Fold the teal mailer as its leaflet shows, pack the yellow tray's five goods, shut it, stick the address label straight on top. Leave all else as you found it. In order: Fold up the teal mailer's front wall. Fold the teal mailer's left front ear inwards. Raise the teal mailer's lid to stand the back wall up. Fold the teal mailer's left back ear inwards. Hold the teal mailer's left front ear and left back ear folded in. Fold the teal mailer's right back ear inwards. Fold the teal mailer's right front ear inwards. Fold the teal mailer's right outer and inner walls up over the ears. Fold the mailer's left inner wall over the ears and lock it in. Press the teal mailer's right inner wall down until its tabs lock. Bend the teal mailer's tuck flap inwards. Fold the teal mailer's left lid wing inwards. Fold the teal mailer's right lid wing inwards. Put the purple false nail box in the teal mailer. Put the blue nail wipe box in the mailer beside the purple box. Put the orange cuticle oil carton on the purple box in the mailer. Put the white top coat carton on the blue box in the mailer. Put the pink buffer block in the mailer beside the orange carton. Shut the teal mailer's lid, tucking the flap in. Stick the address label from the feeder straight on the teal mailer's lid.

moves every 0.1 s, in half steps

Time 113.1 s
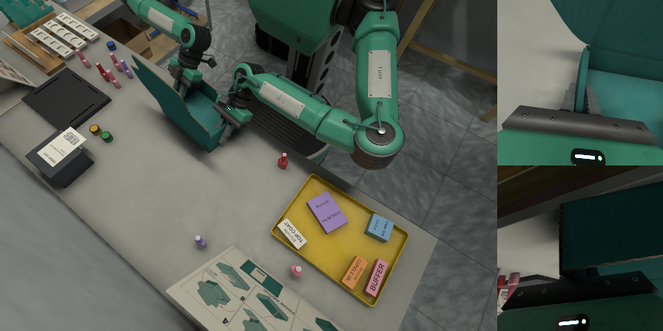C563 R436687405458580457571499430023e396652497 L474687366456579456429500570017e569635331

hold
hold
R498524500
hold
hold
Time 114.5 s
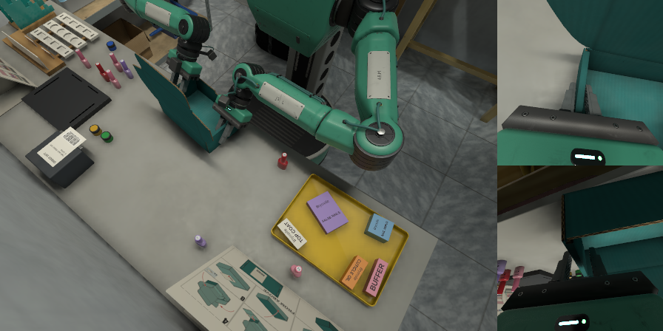C563 R437678407461583460571499429033e395647495 L474687366456578456429499570017e569635330

R520402520510502488500e488418484
R510412516512508478500e488396496
R494442516509522466500e490438520
R484476514507534454503e493488534
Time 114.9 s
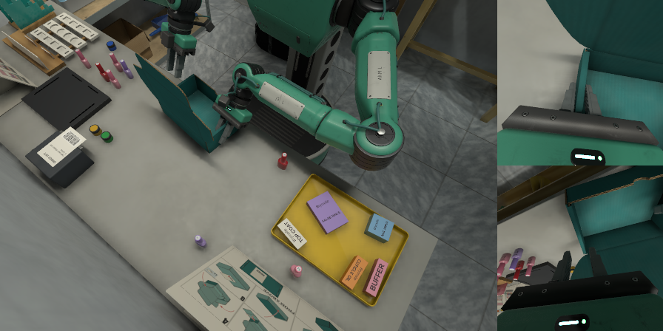C563 R439660411472591469564493424033e392630495 L474687366456578456429499570017e569635331

R476492514505542444500e493518548
R476494516503546440500e495524556
R474494516505550438500
R474490512505550438504
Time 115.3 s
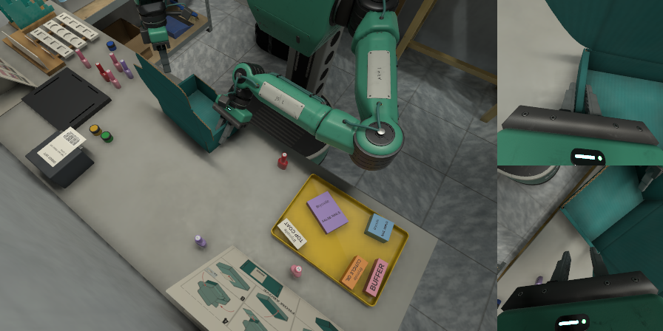C563 R434659414506597477526476407036e391634506 L474687366456578456429499570017e569635330

R474490510505550436500
R476488510503548438500
R474486510503550438500
R472486508503550438504
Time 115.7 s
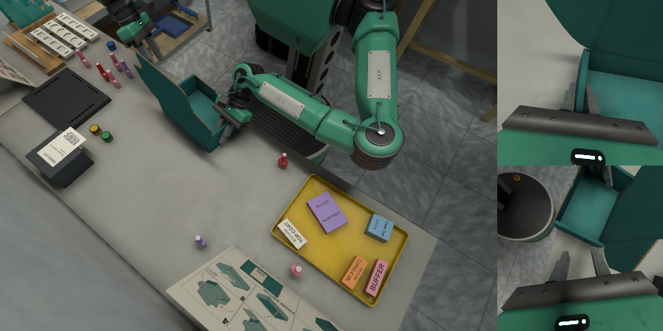C563 R428656416541586471477479405040e392640519 L474687366456578456429499570017e569635330

R472486506503548438500
R470484506505548438503
R472484506505544444500
R472486498503538452500
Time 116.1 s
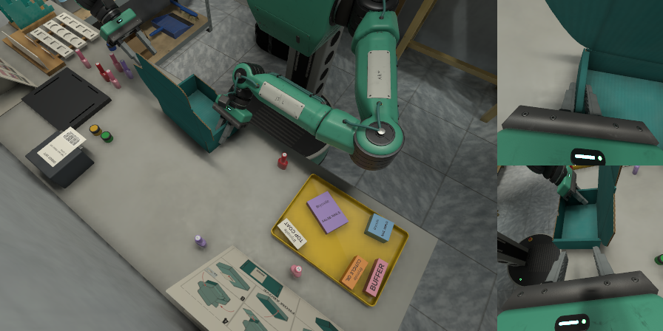C563 R421653417562563454439502420047e394645531 L474687366456578456429499570017e569635330

R466490471501526468500
R463494447498512484500
R471496446496502494500
R483498462496500500503
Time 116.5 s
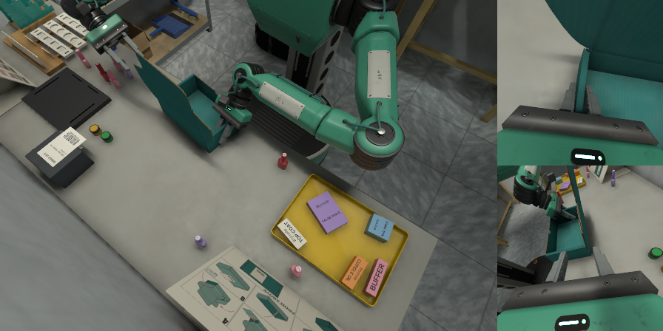C563 R414651408566552446432513428047e394648526 L474687366456578456429499570017e569635330

R492498480498500502500
hold
hold
hold
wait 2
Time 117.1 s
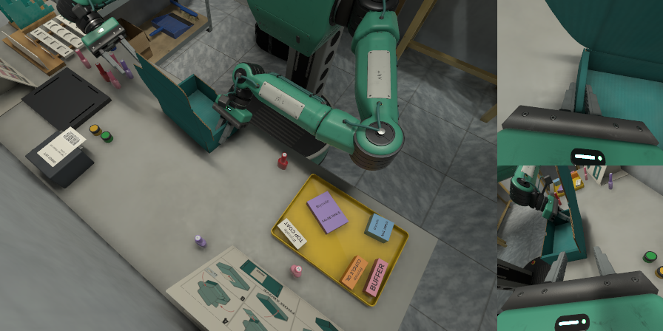C563 R412651406566552446431511428050e394648524 L474687366456578456429499570017e569635330

R526498482496500504494e498498490
R551498463494500508483e496498476
R563498449494500508500
R563498445494500506500
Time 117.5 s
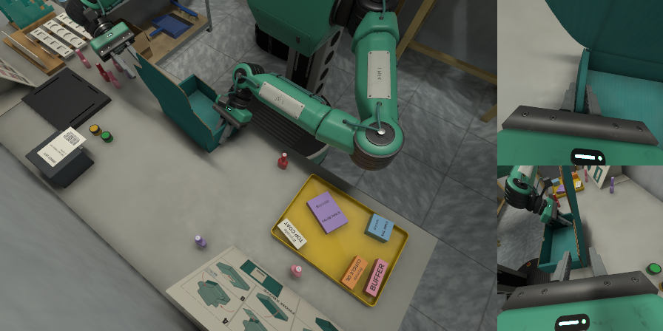C563 R421651399564553444431506428033e393648519 L474687366456578456429499570017e569635330

R559500449
R549498457500500500467 L502512502496500504517
R528498474 L508492504502500498500
R510500492 L516464508508500492500
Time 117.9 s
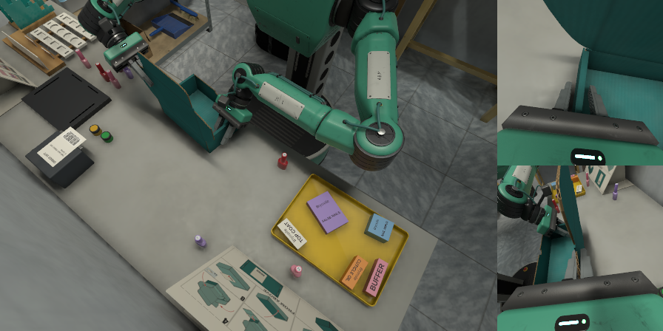C563 R431651390563553444431505428003e393649510 L474687366458580458429499571034e569634330

R502504502 L522422516510500492500e504452498
R502508502 L526396524508502492500e502436496
Re502504496 L518388520506508488500e500432500
L504388512506520484500e500432502
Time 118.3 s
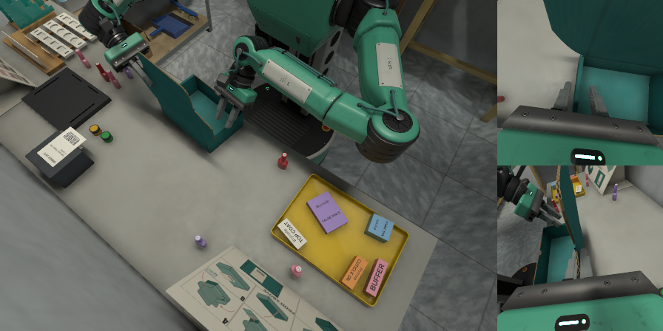C563 R431651390563553443431504428002e394649510 L479667370463586464431500572034e570622330

L482398506498544484500
L466412501490566486494
L460418499486576488500
L462422499484578488496
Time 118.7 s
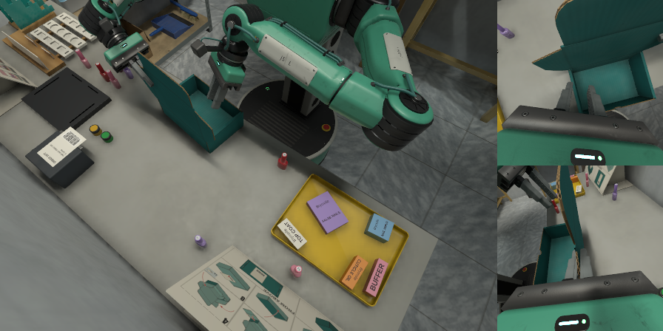C563 R431651390563553443431504428002e394649510 L472646370460589477469511595028e570611331

L462420501484580488500
L462420501484580488495
L462420499484578488500e470468512
L462422499484576490496e462468515
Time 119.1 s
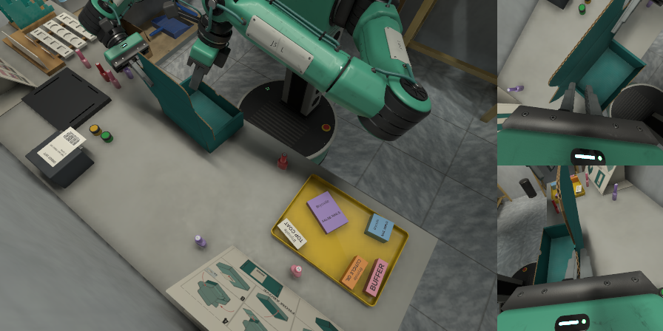C563 R431651390563553443431504428002e394649510 L464629370459591492530522593019e565604333

L460432497486568490500e452476517
L456450491490556490495e448484517
L442476479496536492500e442492519
L432504471502516494491e440504519
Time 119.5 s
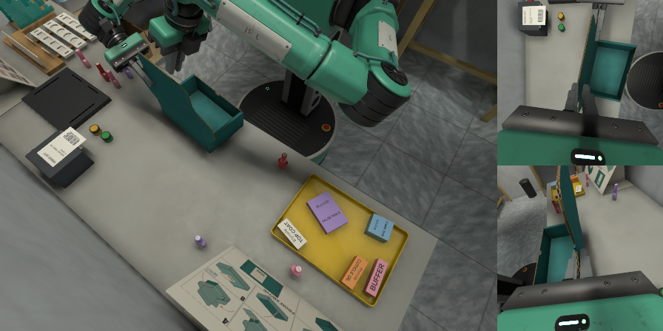C563 R431651390563553443431504428002e394649510 L453618367465594502567523571009e553599337

L452534481502504496500
L482550500502500498500
L518538522502498498500
L541522539502498498500
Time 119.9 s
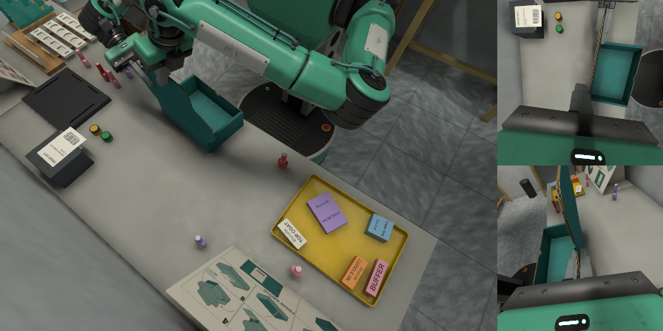C563 R431651390563553443431504428002e394649510 L448626367468595505569519570000e549604337

L551526549500500502500
L551544551494500506500e536516485
L535568535482500516500
L516580514472500528500
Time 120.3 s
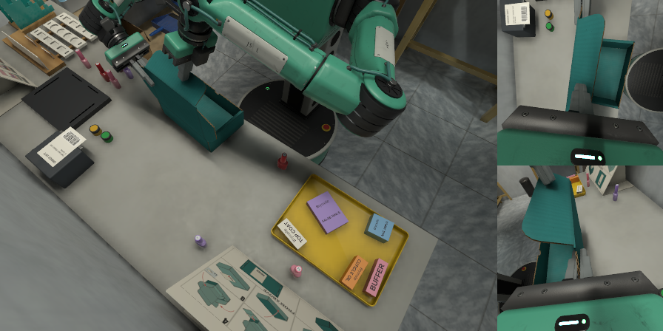C563 R431651390563553443432503427002e394649510 L457634377461592499567529568000e557607334

L502572498470500530500
L498552492476500524500
L530532502494500508500
L568520509512500492500
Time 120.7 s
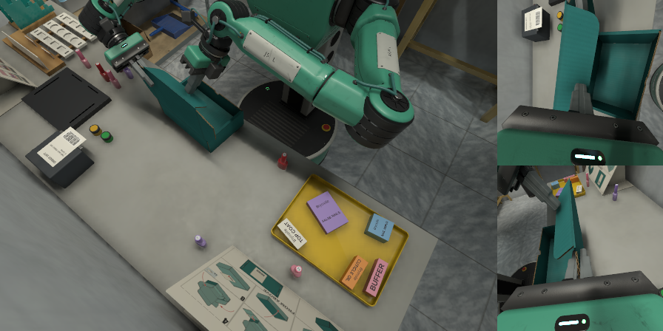C563 R431651390563553443431504427002e394649510 L459645377447583485560550562000e563613332

L574514489530504492500
L567520461544508499514
L563528429560512507511e646574492
L559530407572514515530
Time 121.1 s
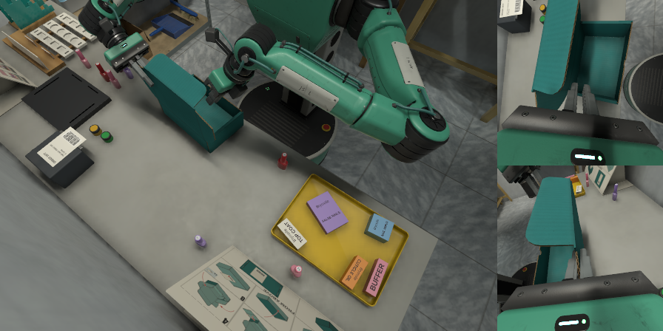C563 R431651390563553443431504428002e394649510 L474649369448584515565528571011e588624329

L560528397576512519500
L552526397572512517536
L519522408554510513500
L481520422534506509500
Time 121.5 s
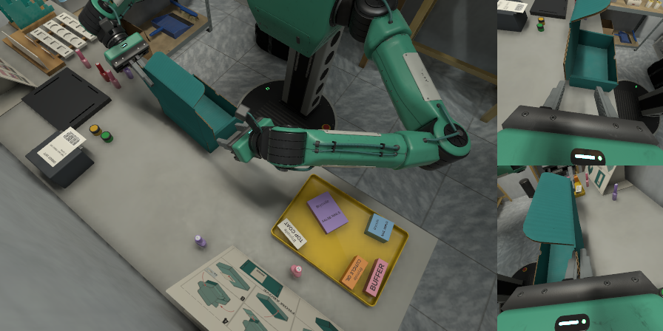C563 R431651390563553443431504428002e394649510 L484655347442558557569499572056e606640333

L447520433518504504500e428524491
L429520441e410510489
L437514457
L456510473
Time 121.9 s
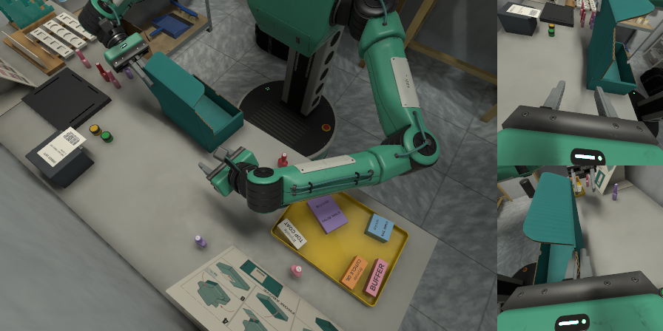C563 R431651389563553443431504428002e394649510 L472660334442552563571495570056e591644331

L480504488
L494500498498498500500
hold
hold
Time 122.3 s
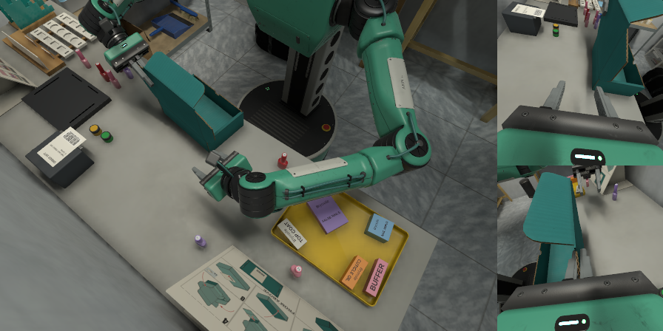C563 R431651390563553443431504428002e394649510 L469660332441552562570495571056e588644331

L484496518498500502500
L467494535496498502500
L465494545496498502500
L475494548496498504500
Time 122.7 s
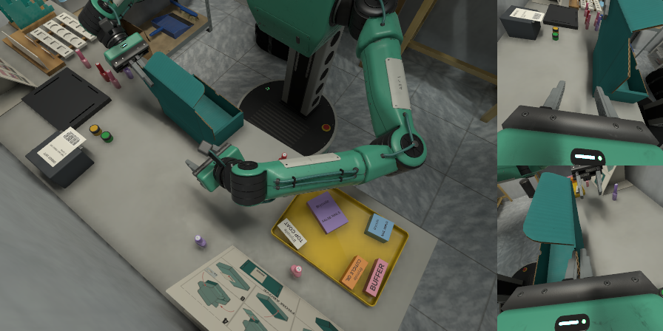C563 R431651390563553443431504428002e394649510 L464659338440553560570497572056e585644331

L505496548e516498500
L533498551500500500500e540496501
L537498559e542500503
L523500566e526502502
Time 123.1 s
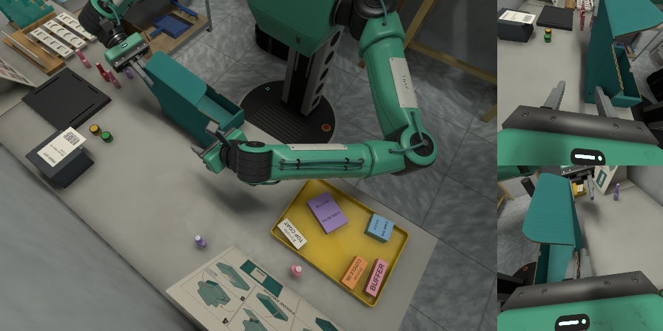C563 R432651390564553445433504426003e394649510 L468659349439553559569499572055e592644331

L493500566500502500500e494502500
L467500559500504500500e464504497
L457500547500508500500
L459500535500510500460
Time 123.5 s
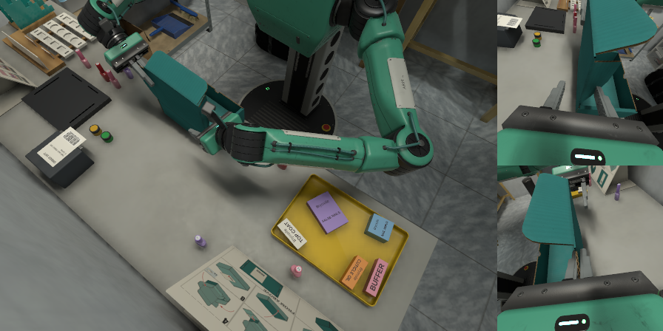C563 R431651390564553444432504427003e394650509 L463659361441553561571499570056e587644331

R502508500500504500500 L474502518500506500460
R504508502500500500540 L490504506500502500460
R504508502500498500540 L500504500500500500478
R502504500500500500540
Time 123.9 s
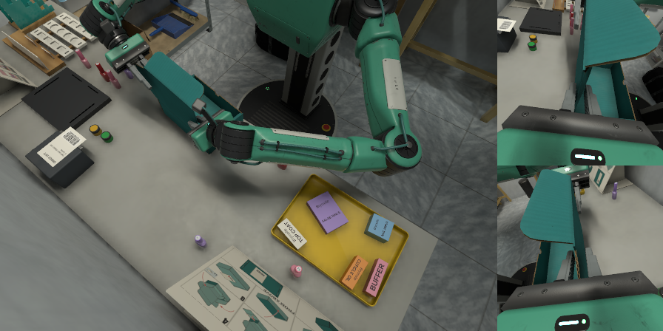C563 R431652389563553443431504428032e394650510 L460660363443553563573499568016e583645331

R502498502500500500523
hold
hold
R496498506
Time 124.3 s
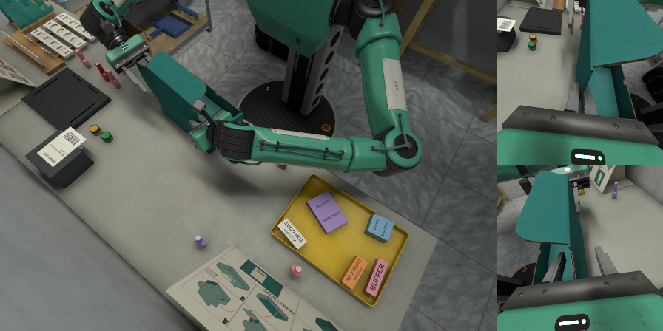C563 R431652390563553443431504428055e394650510 L460660363443553563573499568006e583645331

R478500524498500500500
R455502545498498502500
R435504565498498502500
R425506571498500502500
